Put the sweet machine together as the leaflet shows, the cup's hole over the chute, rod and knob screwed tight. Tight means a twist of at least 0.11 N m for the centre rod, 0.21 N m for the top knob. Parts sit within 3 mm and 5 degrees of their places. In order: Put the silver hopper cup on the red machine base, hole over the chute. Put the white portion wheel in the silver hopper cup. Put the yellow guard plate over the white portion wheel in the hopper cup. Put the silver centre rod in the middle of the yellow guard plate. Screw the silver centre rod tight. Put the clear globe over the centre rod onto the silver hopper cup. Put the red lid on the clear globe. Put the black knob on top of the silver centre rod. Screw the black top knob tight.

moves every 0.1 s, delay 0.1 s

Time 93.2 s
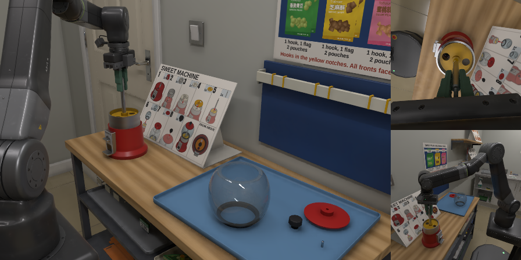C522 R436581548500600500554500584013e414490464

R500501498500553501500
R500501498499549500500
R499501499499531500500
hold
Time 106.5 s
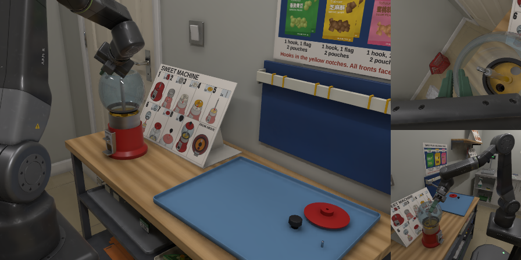C522 R422568549450559563578562505010e421479441

R500498500
R500500501500500499500
R500502500
R500503499
R500503499
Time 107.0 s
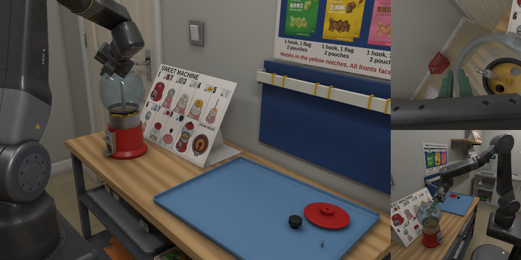C522 R422569550450559563579561505010e421479442

R500504499
R500504498
R500504498
R500504498
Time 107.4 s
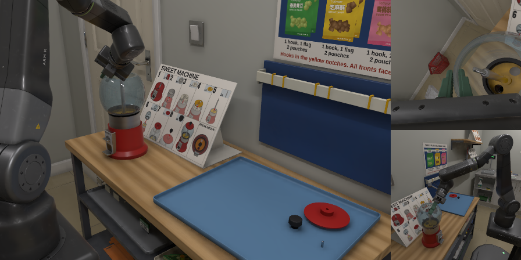C522 R422571550450559563579561505010e421479443

R500503498
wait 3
R500499499500500500516
hold
hold
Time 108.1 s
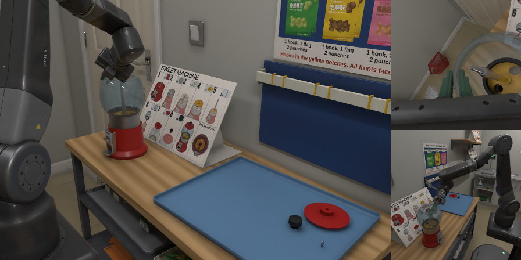C522 R422572550450559563579562505010e422480444

hold
hold
hold
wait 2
R506486491
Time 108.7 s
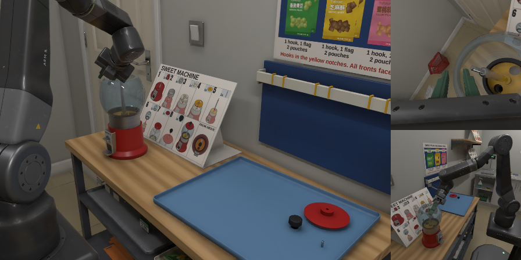C522 R422572550450559563579561505026e422480444

R514474483
R524474475500502499500
R532482470499504498536
R538492468498506497500
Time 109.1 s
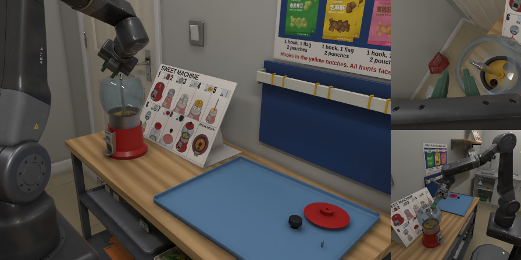C522 R428564543451560564579561504026e421477436

R542503467498508496500
R544509467498508495500
R545511467498509495500
R544512468497509495500
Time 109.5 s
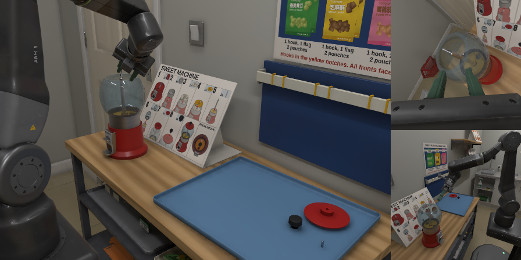C522 R446564529462564567582556493047e422474426

R544513468497510494500
R545514468497510493500
R545514468497511493500
R545515468497511494500
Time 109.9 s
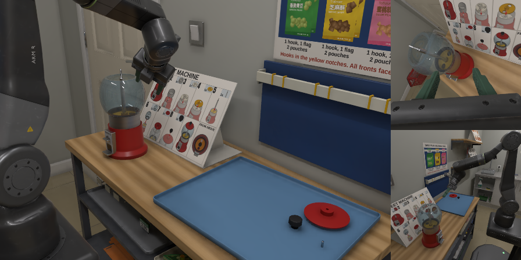C522 R468571513480570569585548477062e425474421

R545516468497512494500
R545516468497512493500
R544516468496512493500
R545516468496512493500
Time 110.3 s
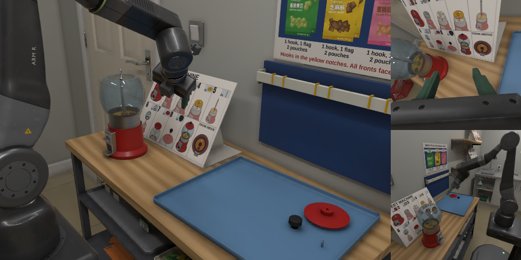C522 R485577500496573568584540463062e427474420

R545516468497512493500
R545517467497512493500
R545517467496512493500
R545517468496512493500
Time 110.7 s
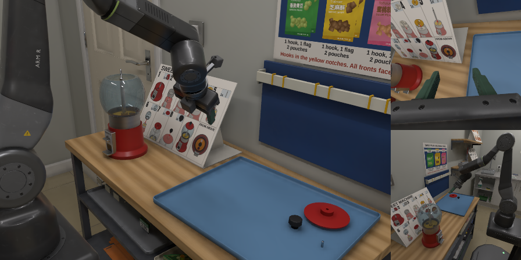C522 R505584486515576564579530446062e434475420

R544517469497512493500
R544517468497512493500
R545517468497512493500
R544517468497512493500
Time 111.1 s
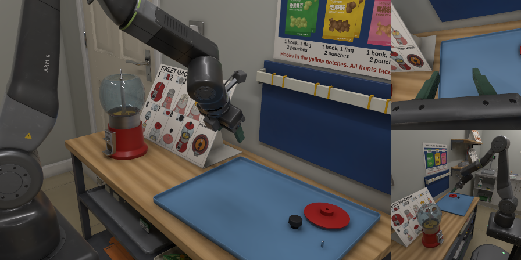C522 R525591471533576556570520432062e444478420

R544518469497511493500
R544519469497510494500
R543519469497510494500
R543519469497510494500
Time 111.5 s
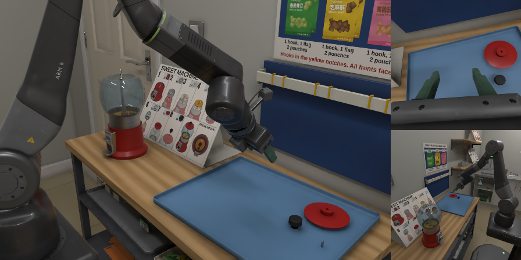C522 R544599457548575546560511421062e456483420

R542520470497509495500
R541522472498508495500
R539523476498508495500
R531522484498506497500
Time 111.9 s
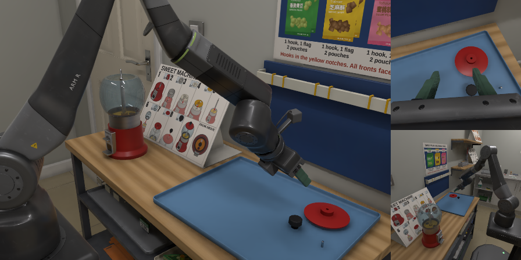C522 R563609444559572536549503413062e471492419

R522520493499503498500
R511511498500502498500
R502503499500501499500
hold
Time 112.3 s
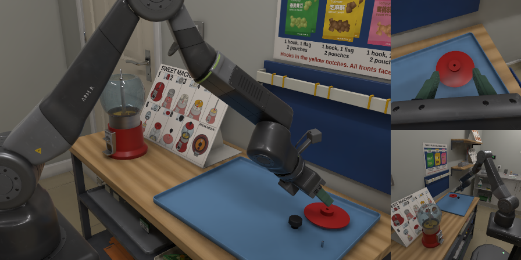C522 R574617439564571531544500410062e481499418

hold
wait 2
R499499502
R498499502
hold
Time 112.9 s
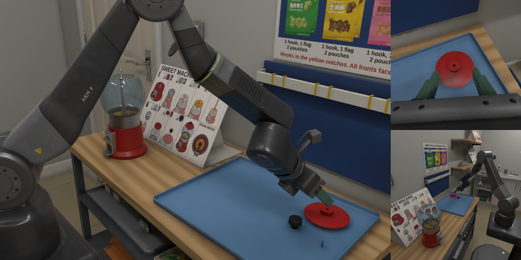C522 R574617439564571531544500410062e481500419

hold
hold
R506508506
R513517511
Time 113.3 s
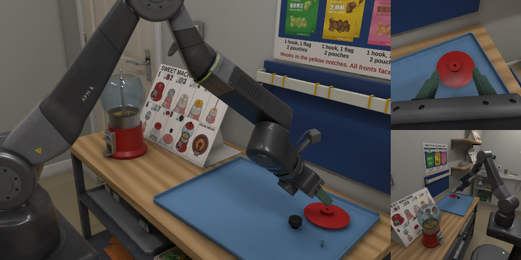C522 R574617440564571531544500410062e481500419

R517524512
R518525510
R514521508
R509515506
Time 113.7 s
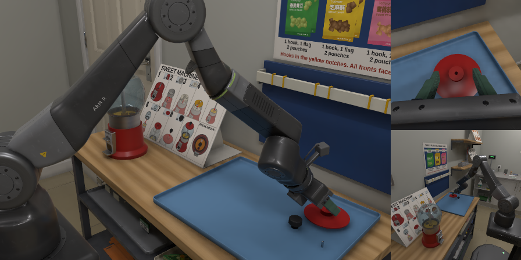C522 R582628445563571531544500410062e489509422

R504507503
hold
hold
hold
hold
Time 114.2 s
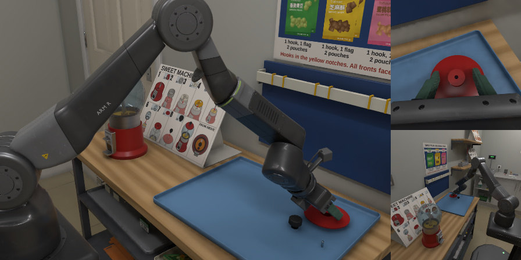C522 R584631446564571531544500410062e492513424

R499499500499500500460
R499499500499500500460
R498500500500500500460
R499499500500500500460
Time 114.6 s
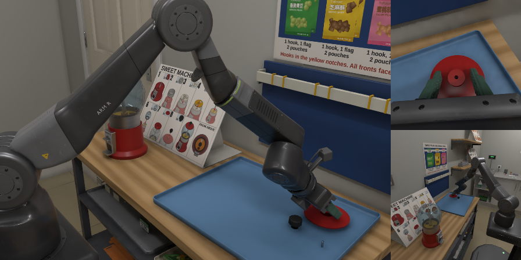C522 R584631446563571531544500410043e492513424

R499499500500500500468
hold
R496491501
R493476502500498499500
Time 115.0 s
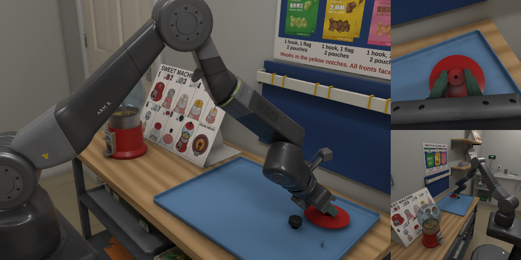C522 R584631446563571531544500410031e492513424

R485464506500496499500
R473460510500495500500
R465461514500494500500
R461463516500493500500
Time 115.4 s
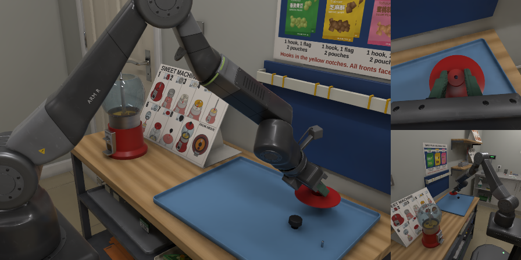C522 R574614450561571535550499414031e479499424

R460465518500492500500
R459466519500492500500
R458468521500491500500
R458468522500490500500
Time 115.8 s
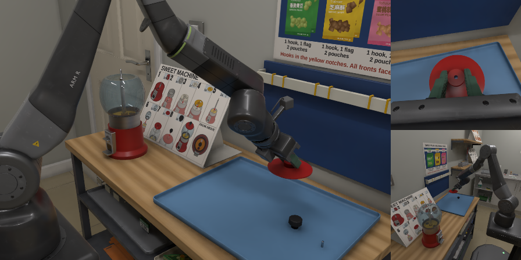C522 R556600459557571542560499420031e462487423

R458469522500490501500
R457470523501490501500
R457471524501490500500
R457472524500490500500
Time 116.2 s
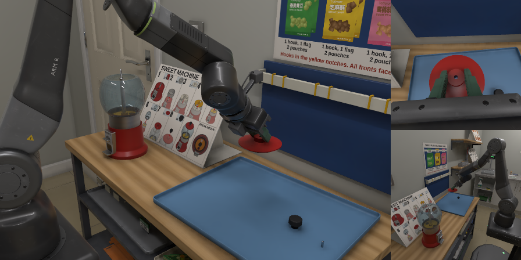C522 R540588467550571550570500429031e449480421

R456473525500489500500
R456473526500489500500
R457474526500489500500
R456475527500489500500
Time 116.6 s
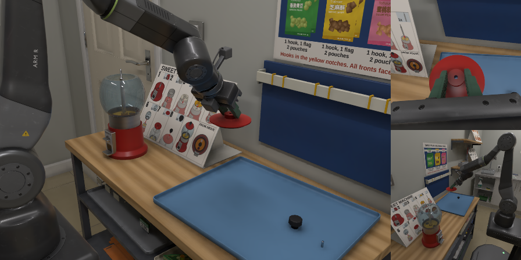C522 R520576479542571557581499441031e432475418

R456476528501489500500
R456477529501488501500
R457478530500488501500
R457479530500489500500
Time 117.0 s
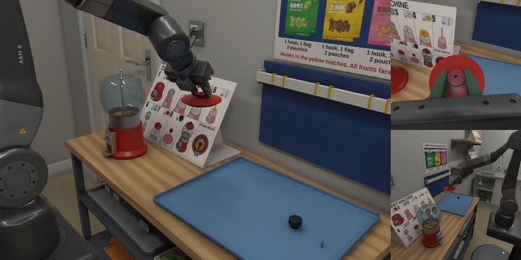C522 R501566492531571563590500456031e420472413

R457480531501489500500
R457481531501489500500
R457483532500489500500
R457484533500490501500
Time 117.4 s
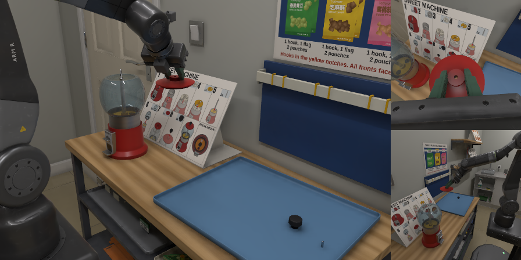C522 R482558505521571567596499471031e413471409

R458485534501490501500
R458486535501490500500
R459489536501490500500
R459490537501491501500
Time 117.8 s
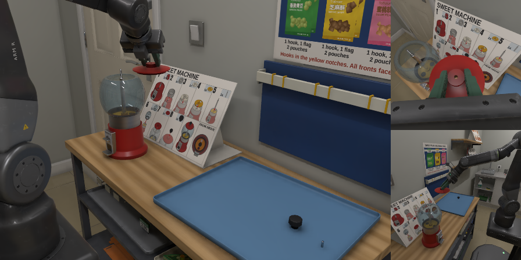C522 R464552521510571570599500486031e412471409

R460493538500491501500
R460496538500492500500
R462501539501493500500
R465506538501493501500
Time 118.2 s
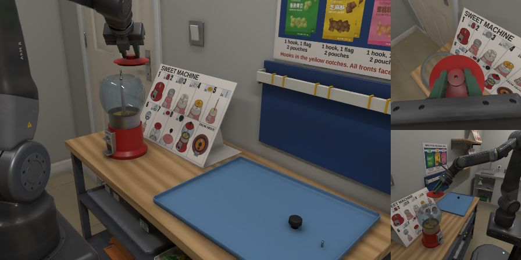C522 R444550540501571570600500500031e412472419

R473513531500494501500
R484520519500496500500
R493518509501498500500
R498509502
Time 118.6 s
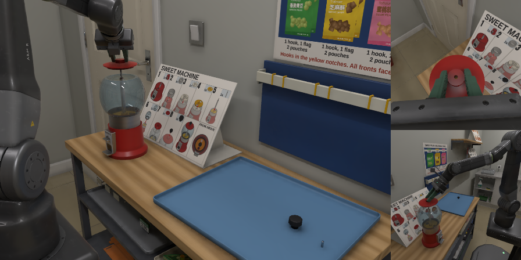C522 R436557550496572570600500506031e412474428

hold
hold
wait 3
R501499498
hold
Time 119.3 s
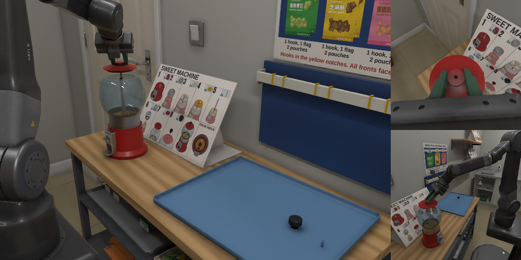C522 R436558550495571570600500506031e413474430

R501499498
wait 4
R500499498
R500501498
R501503498
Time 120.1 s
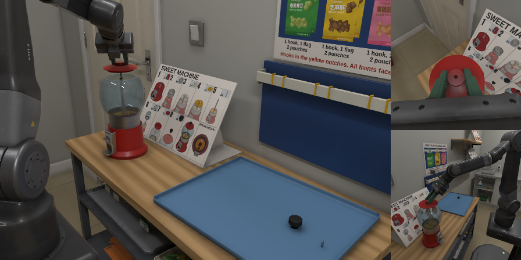C522 R436558550495571570600500506031e413474429

R501504499
R500504499
R500504499
R500504498
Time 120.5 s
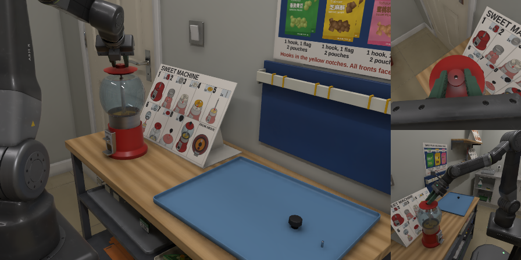C522 R436560550495571570600500506031e413475430

R500504498
R500504498
R500505499
R500505499
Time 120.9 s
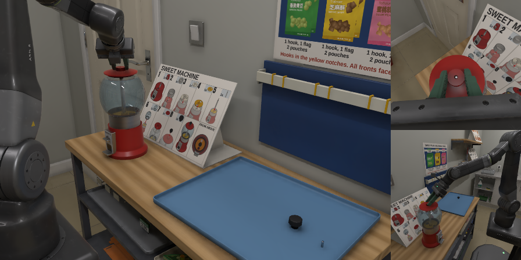C522 R436562549495571570600500506031e413475431

R500504499
R500504499
R500504499
R500504499
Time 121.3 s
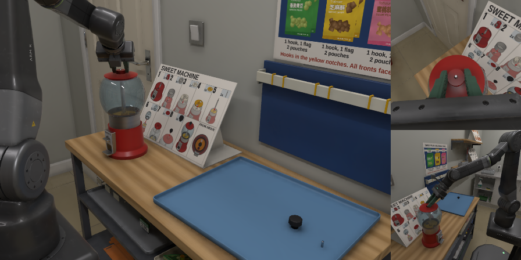C522 R436565550495571570600500506031e413475432

hold
hold
hold
R500499499500500500514
R500499499500500500513
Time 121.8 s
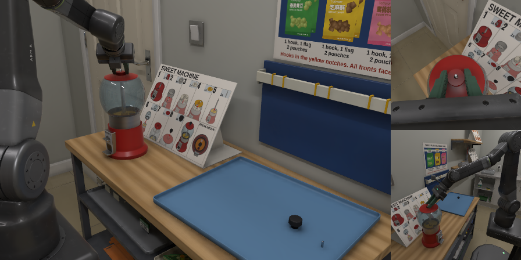C522 R436566550496571570600500506031e413475433

hold
hold
hold
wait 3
R501486490
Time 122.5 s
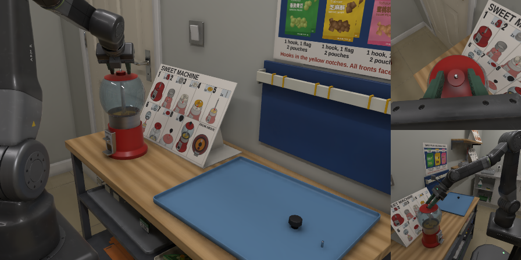C522 R436566550496571570600500506044e413475433

R503473481
R512473472500496499500
R523482467499492497518
R532495465498489495500
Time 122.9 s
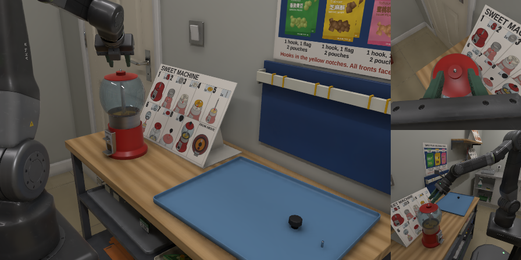C522 R438557542495571570600499509044e413473424

R537506464497487494500
R539513465496486494500
R539515465496485493500
R538516466496484492500
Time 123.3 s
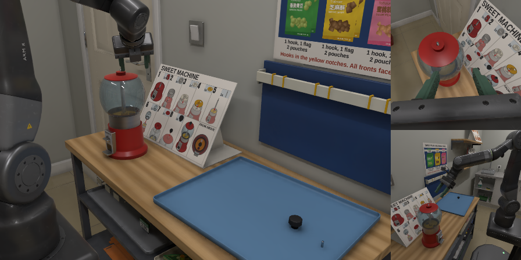C522 R454558527488574566596492527062e416472418

R537516466496483492500
R536516468496483493500
R535517469496484493500
R533517470496484492500
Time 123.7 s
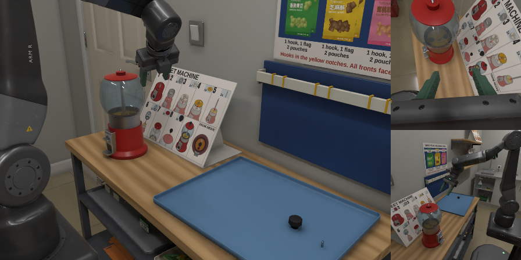C522 R470565512480579558584484551062e423473421

R532516470496483492500
R532516471496483492500
R532516472496484492500
R531516472496484493500
